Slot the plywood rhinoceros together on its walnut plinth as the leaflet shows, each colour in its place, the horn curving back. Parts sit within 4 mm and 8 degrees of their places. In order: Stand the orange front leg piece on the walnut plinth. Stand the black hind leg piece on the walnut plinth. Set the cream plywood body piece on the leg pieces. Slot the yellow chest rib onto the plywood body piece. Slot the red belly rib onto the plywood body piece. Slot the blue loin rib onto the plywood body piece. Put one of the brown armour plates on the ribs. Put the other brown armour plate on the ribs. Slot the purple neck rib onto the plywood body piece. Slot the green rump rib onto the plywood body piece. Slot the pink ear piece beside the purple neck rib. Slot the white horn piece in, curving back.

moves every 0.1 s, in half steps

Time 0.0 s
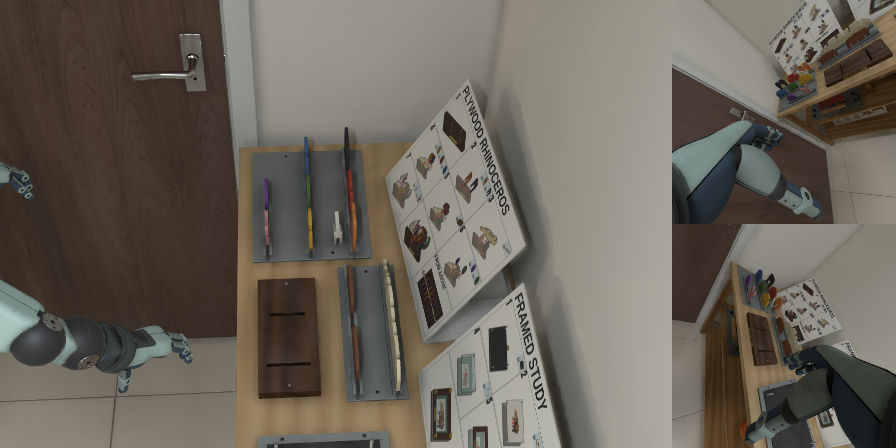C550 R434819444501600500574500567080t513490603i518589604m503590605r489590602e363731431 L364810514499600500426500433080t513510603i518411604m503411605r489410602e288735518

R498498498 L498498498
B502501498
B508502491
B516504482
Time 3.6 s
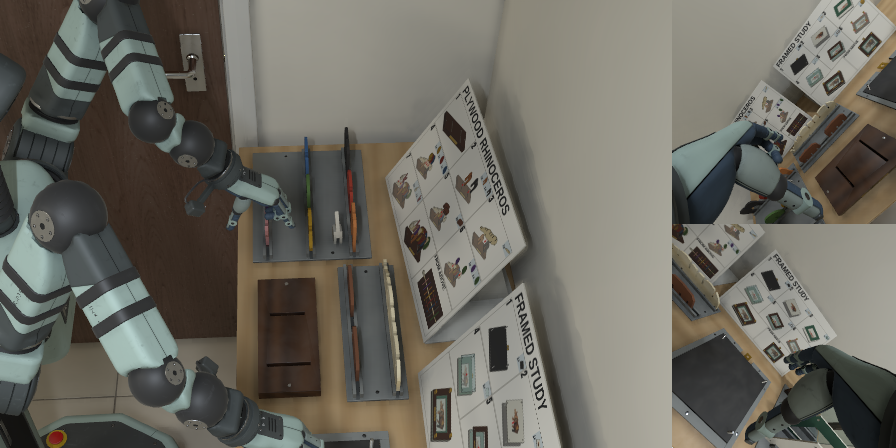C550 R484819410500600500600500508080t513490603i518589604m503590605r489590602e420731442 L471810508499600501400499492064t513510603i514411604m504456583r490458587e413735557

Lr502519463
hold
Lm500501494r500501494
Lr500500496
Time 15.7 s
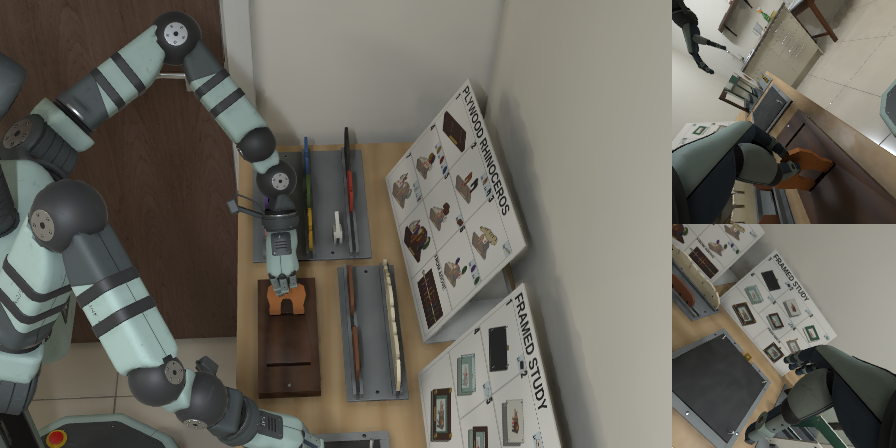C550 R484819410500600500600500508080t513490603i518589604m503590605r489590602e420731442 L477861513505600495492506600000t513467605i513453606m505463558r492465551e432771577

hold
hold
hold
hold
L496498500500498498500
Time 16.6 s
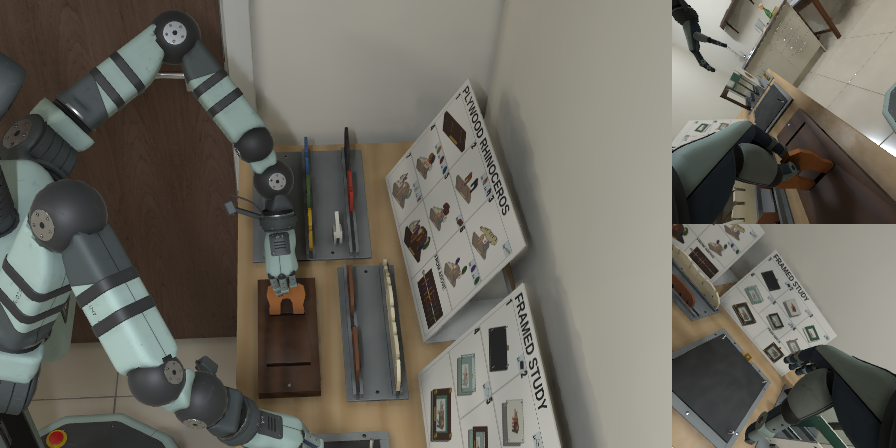C550 R484819410500600500600500508080t513490603i518589604m503590605r489590602e420731442 L476861513506600495489506599000t512468605i513453606m505463558r492465551e431771578

L498506498
L498510498
L498514500
L498512500
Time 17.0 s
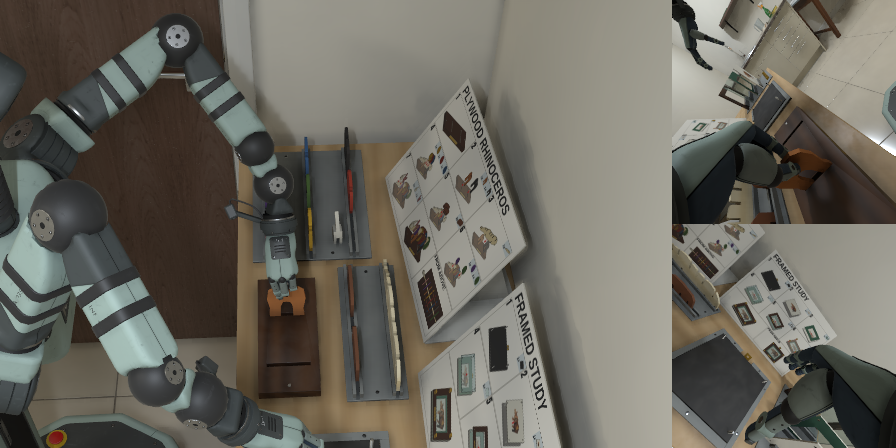C550 R484819410500600500600500508080t513490603i518589604m503590605r489590602e420731442 L476864513506600495489506599000t512468605i513453606m505463558r492465551e432772577

L498508500
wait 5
Lt501497499i501503499
Lt499500500i500501500
L498496498t500501500i500499500
hold
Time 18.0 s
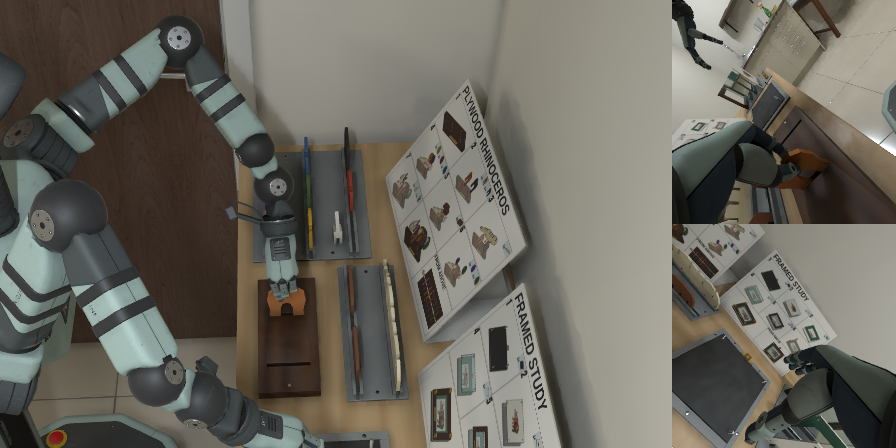C550 R484819410500600500600500508080t513490603i518589604m503590605r489590602e420731442 L476864513506600495489506599000t512469605i513452606m505463558r492465551e433773577

Lt500501500i500499500
L498500500t500501500i499498500
Lt500505500i499495500
Lm500500502r500501502
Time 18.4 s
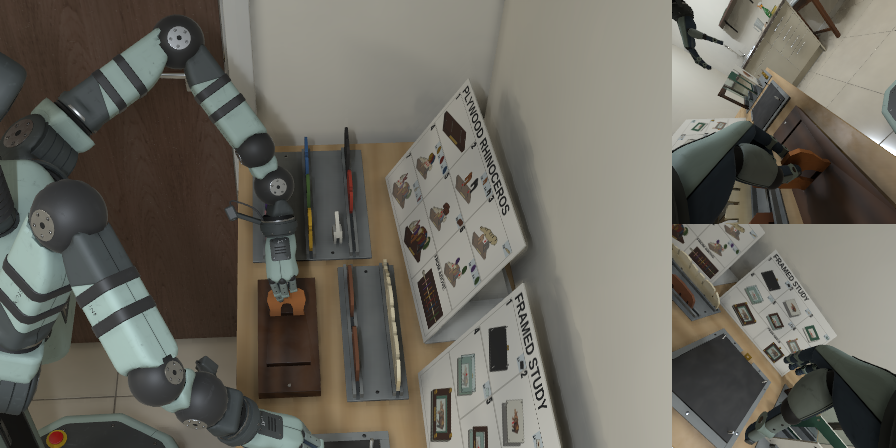C550 R484819410500600500600500508080t513490603i518589604m503590605r489590602e420731442 L477864513506600495489506599001t512471605i513450606m505463558r492465551e433773577

Lr500501503
Lt500499500i500501500m500500502r500501504
L498494500t501502500i500498500m500500502e498504504
L498486500i500497500
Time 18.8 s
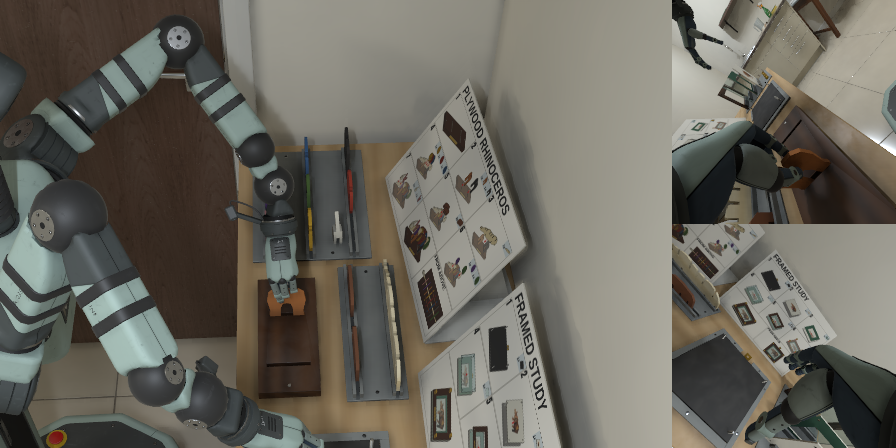C550 R484819410500600500600500508080t513490603i518589604m503590605r489590602e420731442 L477864513506600495489506599005t512474605i513448606m505463560r492467555e432773577

L498474500500498500500m500500502
L500462504500494500500
L502460516500486500500t500501500
L508464530500478500500
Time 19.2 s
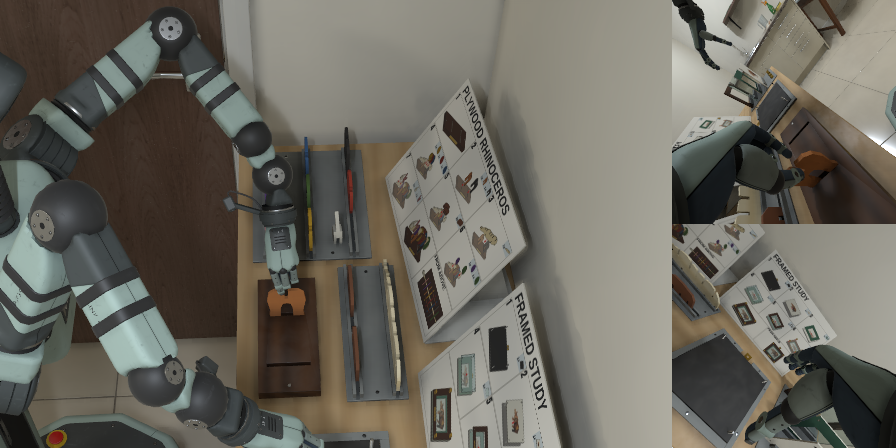C550 R484819410500600500600500508080t513490603i518589604m503590605r489590602e420731442 L477857514507600495484506599009t513476605i513445606m505463562r492467555e429769580

L514476552500472502500
L520486568500468502500
L524494578500464502500
L524498580502464502500
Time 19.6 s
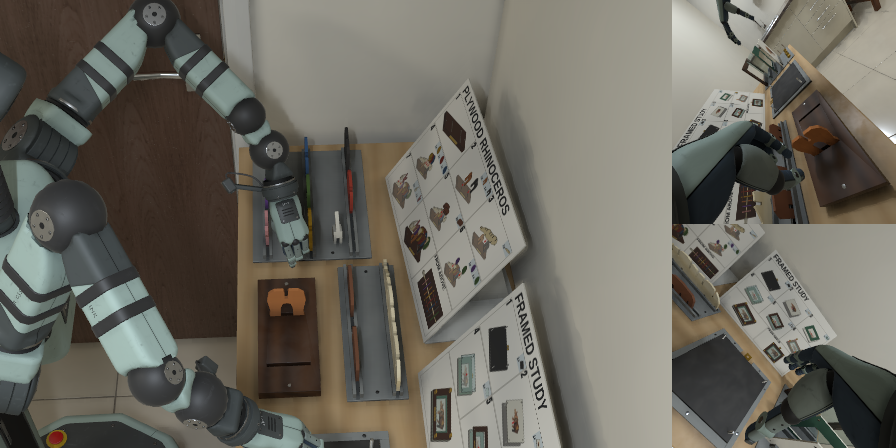C550 R484819410500600500600500508080t513490603i518589604m503590605r489590602e420731442 L481854528506600497462506592009t513476605i513445606m505463562r492467555e421769586

L524498580502464502500
R498500498 L524498580500464502500e472516528
L526496578500464502500
L526498580502462502500
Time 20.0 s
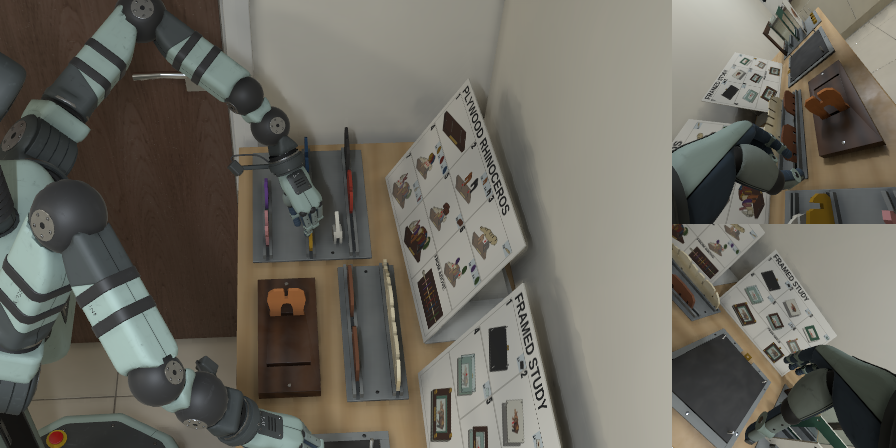C550 R484819410500600499600500508080t513490603i518589604m503590605r489590602e420731442 L487854546505600498438504579009t513476605i513445606m505463562r492467555e415771592

L524498580502464500500
L524498582500464502500
L524498580500464502500
L526498578500464502500
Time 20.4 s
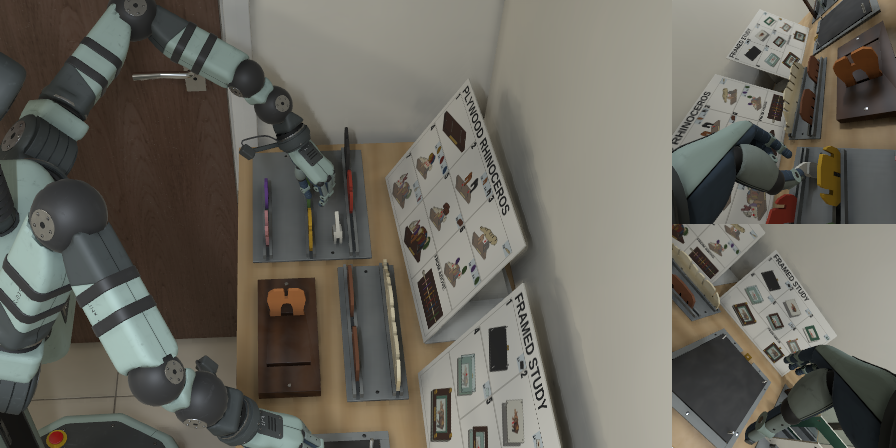C550 R484819410500600499600500508080t513490603i518589604m503590605r489590602e420731442 L492854563504600500420503559009t513476605i513445606m505463562r492467555e411773595

L526498580500464502500
L524498580500464502500
L524496578500464500500
L524496580500464500500
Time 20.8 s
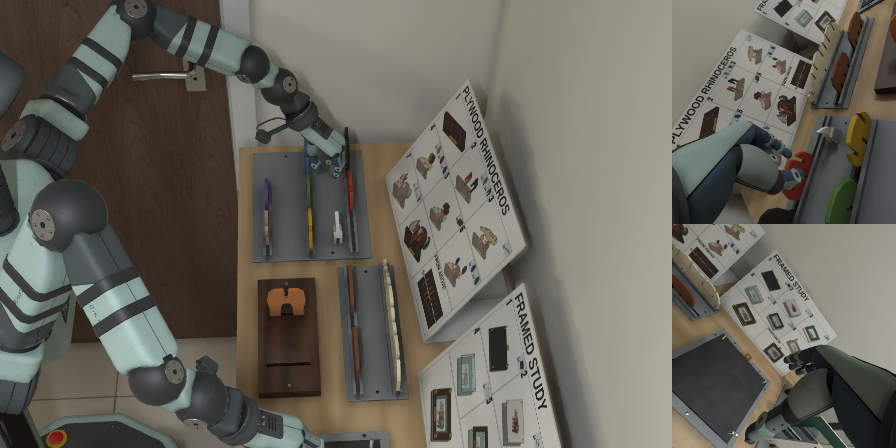C550 R484819410500600499600500508080t513490603i518589604m503590605r489590602e420731442 L498854581502600500407502536009t513476605i513445606m505463562r492467555e411774595

L524498580500464502500e516514496
L524498578500464502500e518514494
L524498578500464502500e522512490
L524498574500466500500e526514488
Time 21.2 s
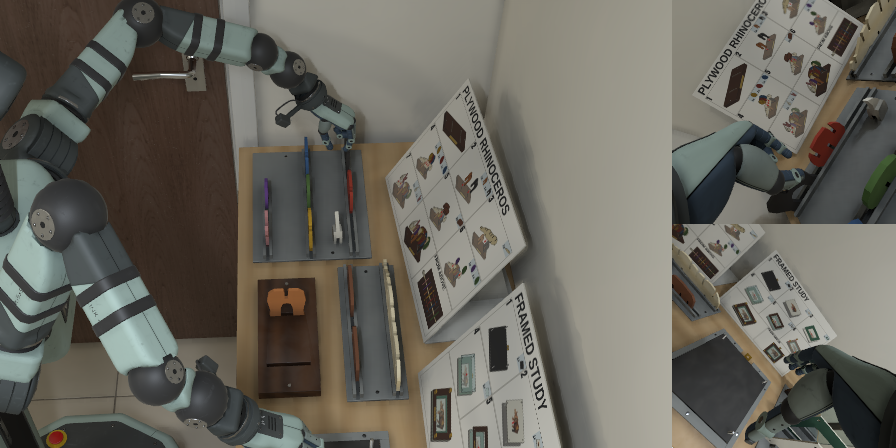C550 R484819410500600499600500508080t513490603i518589604m503590605r489590602e420731442 L503854599501600500400501510009t513476605i513445606m505463562r492467555e414777594

L520502560500472500500
L512504542500480500500
L506504524502488500500
L502504510502494500500
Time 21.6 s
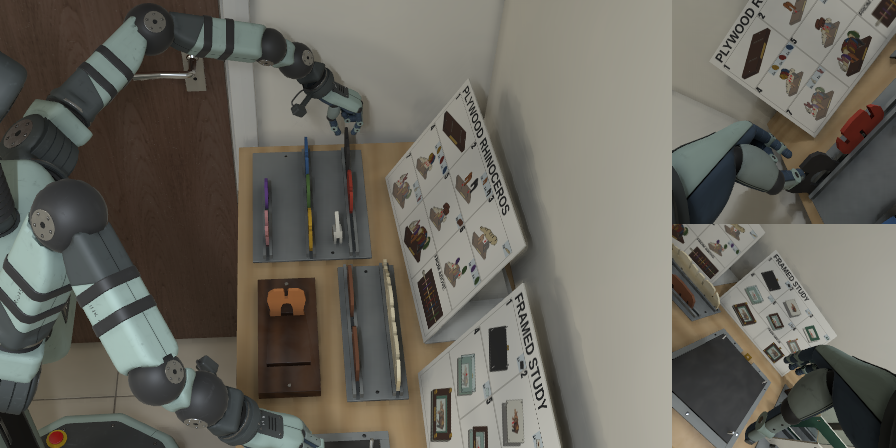C550 R484819410500600499600500508080t513490603i518589604m503590605r489590602e420731442 L506855609500600500400500494009t513476605i513445606m505463562r492467555e418779593

hold
hold
hold
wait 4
L498502498
